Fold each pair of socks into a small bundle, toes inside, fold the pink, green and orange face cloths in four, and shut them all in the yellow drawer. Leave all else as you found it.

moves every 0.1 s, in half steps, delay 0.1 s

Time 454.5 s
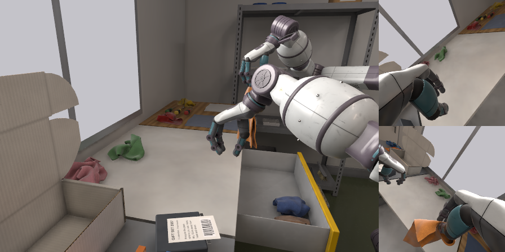C519 R570538509500600500400500494000t518551651i531570654m506573655e670538579 L534579424500600500586500449029t521467653i530417654m506417654e609552312

hold
hold
hold
hold
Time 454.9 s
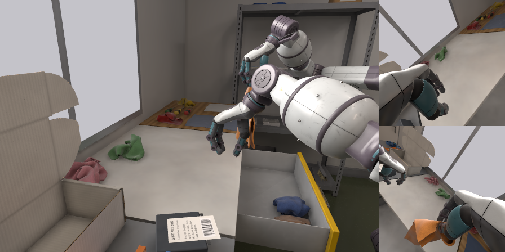C519 R570538509500600500400500494000t518551651i531570654m506573655e670538579 L534579424500600500586500449029t521467653i530417654m506417654e609552312

hold
hold
R518502499499504498500
R538504496499510498500
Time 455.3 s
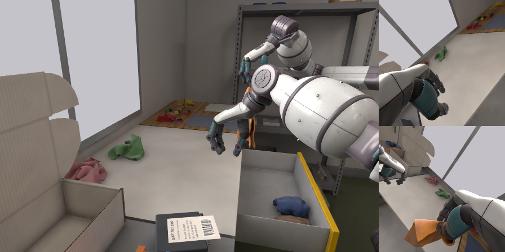C519 R572538508501600500400501496000t518551651i531570654m506573655e670538579 L534579424500600500586500449029t521467653i530417654m506417654e609552312

R561508494501514496500
R572512491500518494500
R575518492500520492500
R573524493500520492500
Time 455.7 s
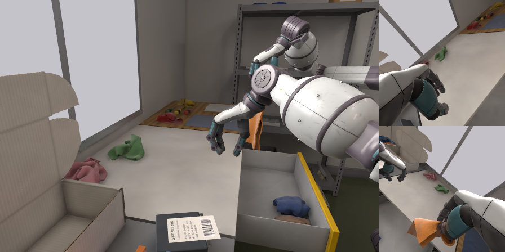C519 R586541507504600500400504509000t518551651i531570654m506573655e675538582 L534579424500600500586500449029t521467653i530417654m506417654e609552312

R566528493499520490500e525496514
R561532494499520490500
R556540493497522490500
R556550493497524490500e524500512
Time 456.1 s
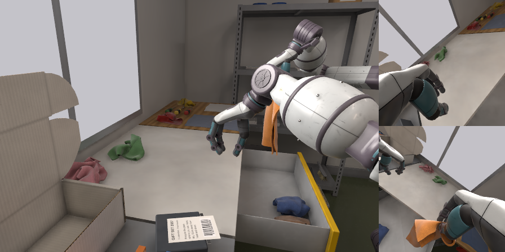C519 R597547505508600498403509521000t517551651i531569654m506573655e680539584 L534579424500600500586500449029t521467653i530417654m506417654e609552312

R555562496497524488500e531490514
R548566495497522488500e528496513
R538570496497518490500
R528574497498512492500
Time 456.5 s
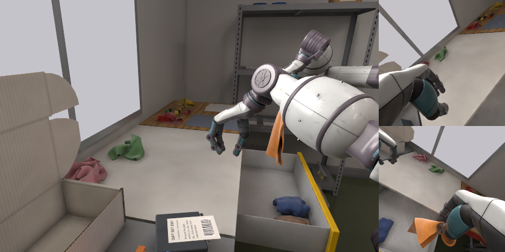C519 R608560504514599494408516535000t517551651i531569654m506573655e686539587 L534579424500600500586500449029t521467653i530417654m506417654e609552312

R516574498498506492500
R508572498m500489495
R504558499499500496500
R502544499
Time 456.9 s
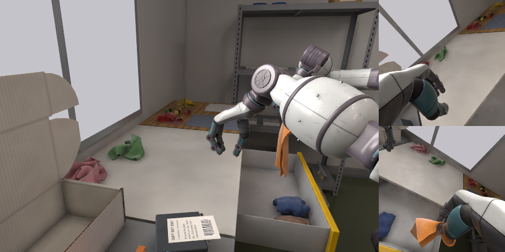C519 R610574504518598493409519538000t517551651i531569654m506573655e689545587 L534579424500600500586500449029t521467653i530417654m506417654e609552312

R500522500
R500508500
R500500500
hold
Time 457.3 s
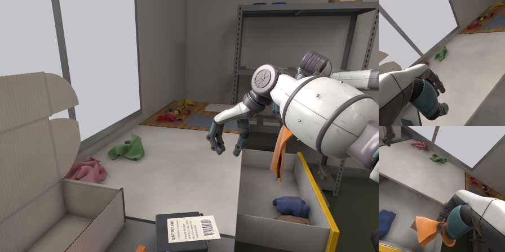C519 R610577504518598493409520537000t517551651i531569654m506573655e690547588 L534579424500600500586500449029t521467653i530417654m506417654e609552312

hold
hold
hold
hold
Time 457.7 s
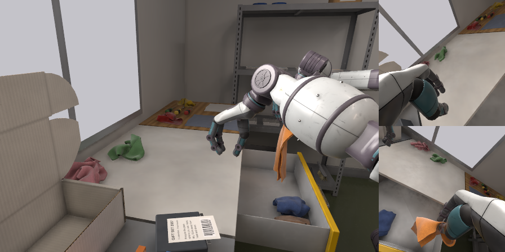C519 R610577504518598493409520537000t517551651i531569654m506573655e690547588 L534579424500600500586500449029t521467653i530417654m506417654e609552312

R498512501e502498501
R494524502
R486536504
R480542503
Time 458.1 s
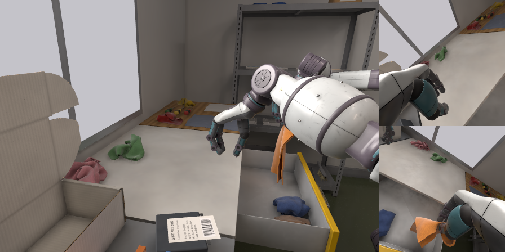C519 R609581504518598493409520537000t517551651i531569654m506573655e691548588 L534579424500600500586500449029t521467653i530417654m506417654e609552312

R472542505
R465536507
R459532509498498501500
R455530510
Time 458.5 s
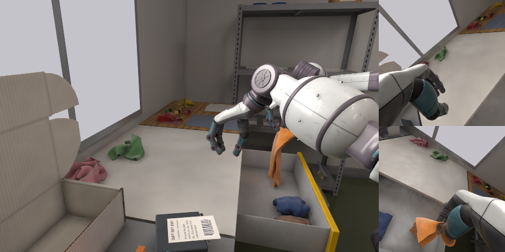C519 R602589505519598493409520537000t517551651i531569654m506573655e689552586 L534579424500600500586500449029t521467653i530417654m506417654e609552312

R454530512501496502500
R453530511501496502500e488510493
R455530510e488506493
R455528510501498502500
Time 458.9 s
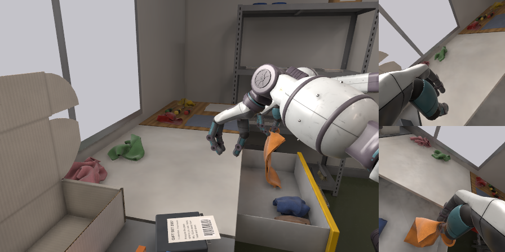C519 R593595508519598493408520535000t517551651i531569654m506572655e686554584 L534579424500600500586500449029t521467653i530417654m506417654e609552312

R455528510501496504500
R457528509502496506500
R457526509502498506500
R457526509502498506500
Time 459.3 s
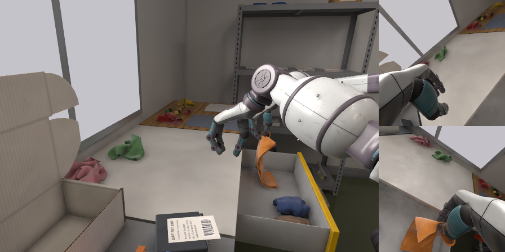C519 R583601510517598494407518533000t517551651i531569654m506573655e684557582 L534579424500600500586500449029t521467653i530417654m506417654e609552312

R465520507502498506500
R475514507502498506500
R488506503
hold
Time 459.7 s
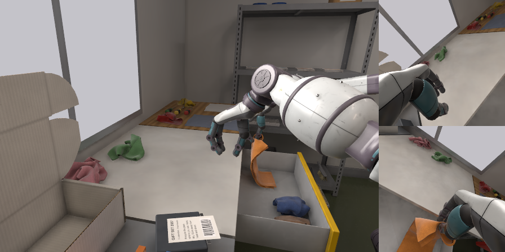C519 R579604512514599495406515532000t517551651i531569654m506573655e682558581 L534579424500600500586500449029t521467653i530417654m506417654e609552312

R500500500
hold
hold
hold
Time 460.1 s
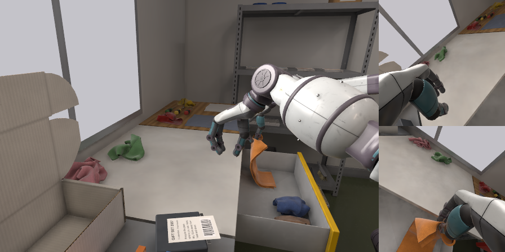C519 R579604512514599495406515532000t517551651i531569654m506573655e682558581 L534579424500600500586500449029t521467653i530417654m506417654e609552312

hold
hold
R496510499501498502500
R492522500501496504500
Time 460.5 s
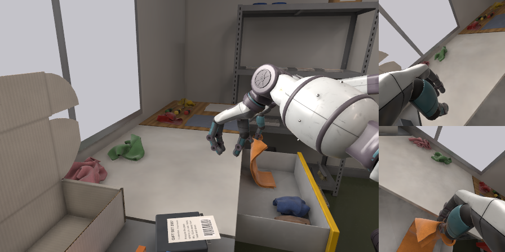C519 R578605512513599496406514531000t517551651i531569654m506573655e682559581 L534579424500600500586500449029t521467653i530417654m506417654e609552312

R492536500501494504500
R496540499502492506500e511510503
R505544497502492506500e518512506
R517542495502494506500e522512506
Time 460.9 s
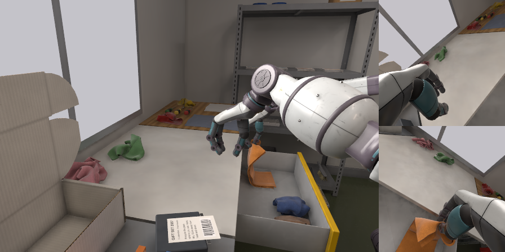C519 R577612511511599497404511527000t517551651i531569654m506573655e684561581 L534579424500600500586500449029t521467653i530417654m506417654e609552312

R527542493499496504500e527514507
R531540492499496504500
R533540491501496504500
R533538491501494502500
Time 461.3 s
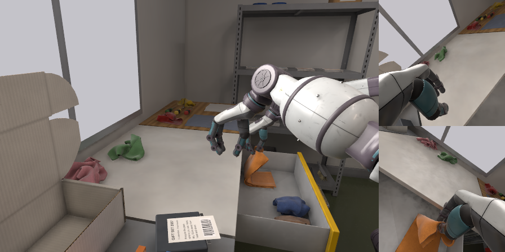C519 R583620510508600498403508524000t517551651i531569654m506573655e690564583 L534579424500600500586500449029t521467653i530417654m506417654e609552312

R533542491
R533542491500496500500
R532542489500496500500
R532540489500494500500
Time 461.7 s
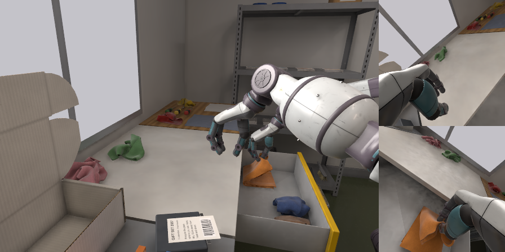C519 R590628508508600499403508521000t517551651i531569654m506573655e694567584 L534579424500600500586500449029t521467653i530417654m506417654e609552312

R530538490
R527538493e518506504
R521536494498498501500
R517536495
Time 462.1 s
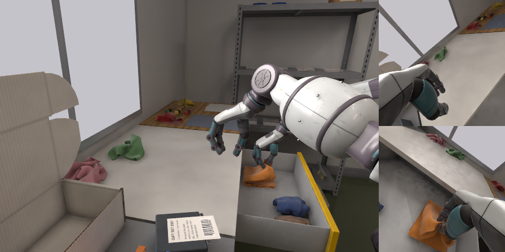C519 R595636506508600499402508518000t517551651i531569654m506572655e698569584 L534579424500600500586500449029t521467653i530417654m506417654e609552312

R514534496
R512532497
R508524498
R504516499
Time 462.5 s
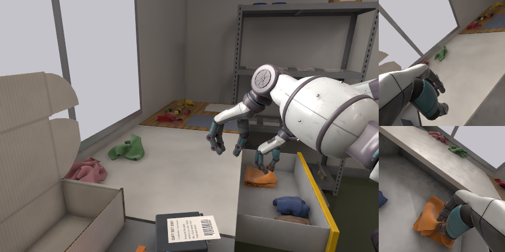C519 R598642506508600498402508518000t517551651i531569654m506572655e700571584 L534579424500600500586500449029t521467653i530417654m506417654e609552312

hold
R500504500
hold
hold
hold
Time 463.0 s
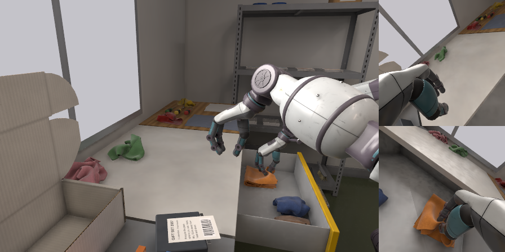C519 R598643506508600498402508518000t517551651i531569654m506572655e700572583 L534579424500600500586500449029t521467653i530417654m506417654e609552312

R504500499t507519493i498487495m500490496
R506500498t505509497i499493497m500494497
R506502500t505494501i499503500m500501499
R506502500t505493502m501500500
R506502498t504490502i500506501m500504500
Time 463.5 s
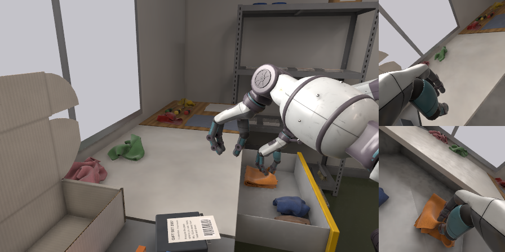C519 R599644506508600498402508518006t521546652i530572654m506573654e701572584 L534579424500600500586500449029t521467653i530417654m506417654e609552312

R505502497t502493501i500504501m500502500
R506502498t500494500i500505500m500505499
R508502498t499500500i500501500m500501500
R508502498t499498500i500503500m500504500
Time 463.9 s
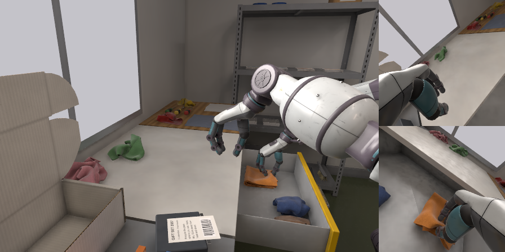C519 R600644505508600498402508518018t522538653i530577654m506577654e702572584 L534579424500600500586500449029t521467653i530417654m506417654e609552312

R506502498m500502500
R506502500t500495500i500505500m500505500
R506502500t500499500i500501500m500501500
R506502498t500497500i500503500m500503500
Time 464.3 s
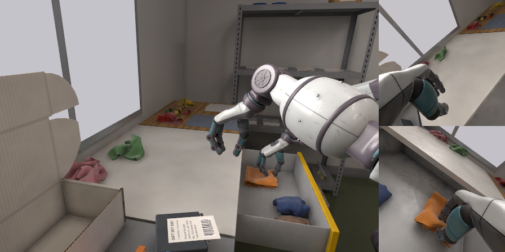C519 R601644505508600498402508518024t521536653i530581655m506581654e702572584 L534579424500600500586500449029t521467653i530417654m506417654e609552312

R506502498t500499500i500501500m500501500
R506502498t500495500i500504500m500504500
R508502500t500493500i500507500m500507500
R506494498t500491500i500509500m500509500
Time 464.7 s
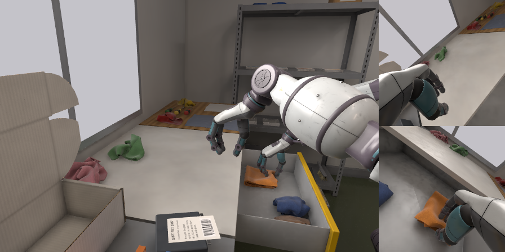C519 R603645505508600498402508518036t521530653i530586655m506586654e703572584 L534579424500600500586500449029t521467653i530417654m506417654e609552312

R504484499e497488505
R502470499
R502460501
R501450502
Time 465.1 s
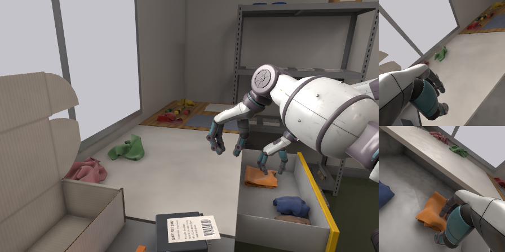C519 R603639505508600498402508518045t521525653i530591655m506591654e703569585 L534579424500600500586500449029t521467653i530417654m506417654e609552312

R502446499
R500442500
R498438499e491474506
R496434499502496501500e489470507
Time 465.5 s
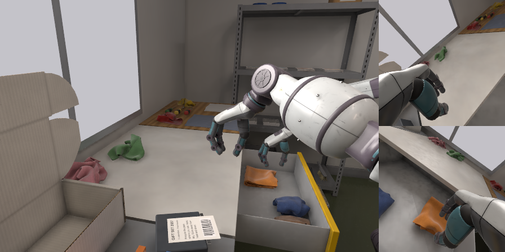C519 R603628505508600498402508518045t521525653i530591655m506591654e702565587 L534579424500600500586500449029t521467653i530417654m506417654e609552312

R491426498503494503500e489470507
R487422497501492504500e489470507
R482418496500490506500
R479422497502488506500
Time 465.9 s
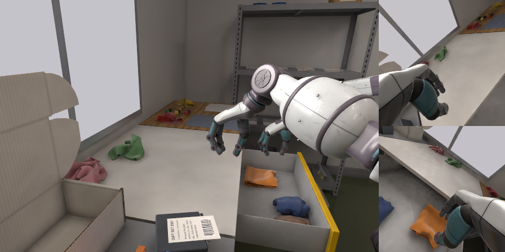C519 R600613504504600499401504513045t521525653i530591655m506591654e700559588 L534579424500600500586500449029t521467653i530417654m506417654e609552312

R473426499501488504500t501501500i500498500m500498500
R463428500501488502500
R452430500499486502500t500502500
R440432502499484504500t500503500i500499500e462476491
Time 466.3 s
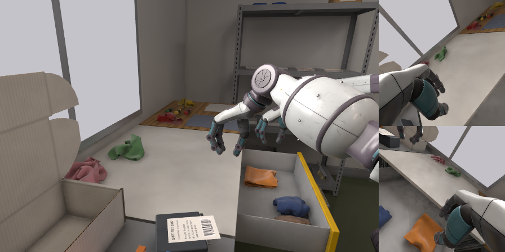C519 R593598504502600500400502504043t521526653i530589655m506589654e696555588 L534579424500600500586500449029t521467653i530417654m506417654e609552312

R435438503501486504500t500507499i500496499m500499500e458474491
R443448503501488502500t500501500i500499500
R457464501501490502500
R477482500
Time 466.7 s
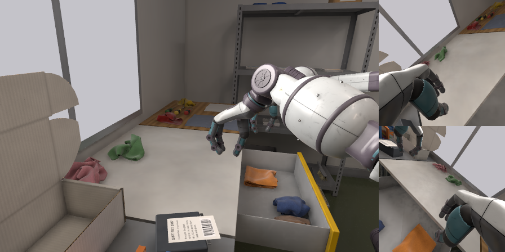C519 R582587504500600500400500495038t521529653i530588655m506589654e689551586 L534579424500600500586500449029t521467653i530417654m506417654e609552312

hold
Rt500499500
hold
hold
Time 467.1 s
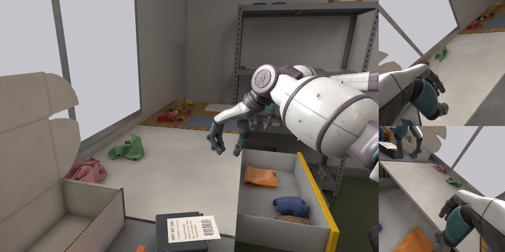C519 R581587505500600500400500494040t521528653i530588655m506589654e688551586 L534579424500600500586500449029t521467653i530417654m506417654e609552312

B504500500
B514500500
B528500500
B543500500
